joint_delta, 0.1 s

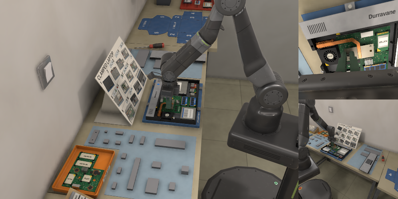R joints -24 36 103 0 41 -168, 461 110 846, 0 -1 -100, 21 -98 0, 7. Torso joints 416. Base. Camera -28 1139 1744, 40 -69 -60, -87 -48 -2

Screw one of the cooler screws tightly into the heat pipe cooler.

R500500501501497509493 B500500500
